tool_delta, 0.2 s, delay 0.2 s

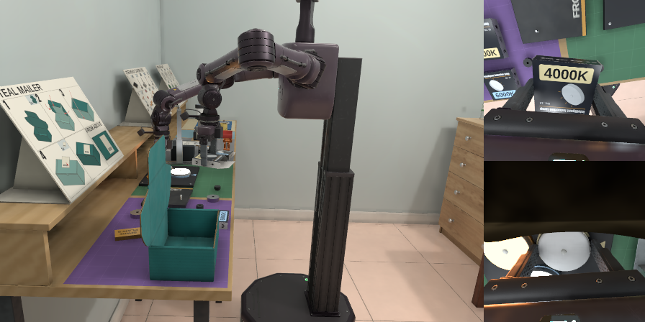R -326 473 1530, 1 100 -8, -6 8 100, 83. L -102 352 1248, 0 100 0, 24 0 97, 88. Base. Camera 504, 1 28 96, 100 -3 0

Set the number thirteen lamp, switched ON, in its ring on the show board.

R505500500500500500497 L500500500500500500496 B500500500
